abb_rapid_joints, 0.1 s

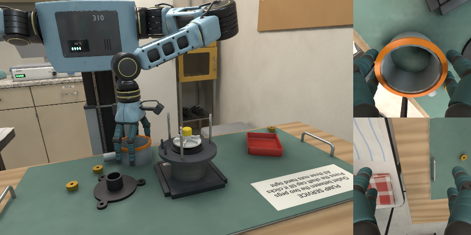R joints 112 54 -103 103 -76 93 138, 470 -234 243, 0 0 -100, 0 100 0, 112, tips 19 -66 131, 19 66 131, -19 66 131, -19 -66 131. L joints 89 40 -111 117 -101 71 55, 383 117 43, 0 0 -100, 92 -40 0, 97, tips 18 57 131, 19 -56 131, -19 -57 131, -19 57 131. Torso joints 742. Base. Camera 966 146 322, -93 15 -33, 17 98 -4
T_ROB_R: MoveAbsJ [112.3,53.6,-102.6,102.6,-76.1,92.6,137.8], vmax, fine, tool0;
T_ROB_R: g_MoveTo 111.7;
T_ROB_R: Set_thumb [18.6,-65.9,131.2];
T_ROB_R: Set_index [18.6,65.7,131.2];
T_ROB_R: Set_middle [-18.6,65.7,131.2];
T_ROB_R: Set_ring [-18.6,-65.7,131.2];
T_ROB_L: MoveAbsJ [89.1,40.2,-110.7,117.0,-100.7,71.4,55.1], vmax, fine, tool0;
T_ROB_L: g_MoveTo 97.3;
T_ROB_L: Set_thumb [18.5,57.0,131.1];
T_ROB_L: Set_index [18.6,-56.5,131.3];
T_ROB_L: Set_middle [-18.6,-57.1,131.2];
T_ROB_L: Set_ring [-18.6,57.1,131.4];
Set_torso [741.5];
Set_base [0.0,0.0,0.0];

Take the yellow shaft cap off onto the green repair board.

T_ROB_L: MoveAbsJ [90.1,40.7,-110.0,117.7,-99.6,72.3,55.1], vmax, fine, tool0;
T_ROB_L: g_MoveTo 97.1;
T_ROB_L: Set_thumb [18.3,57.4,131.1];
T_ROB_L: Set_index [18.6,-56.5,131.2];
T_ROB_L: Set_middle [-18.6,-56.9,131.2];
T_ROB_L: Set_ring [-18.6,57.2,131.3];
Set_base [-0.2,0.0,0.0];
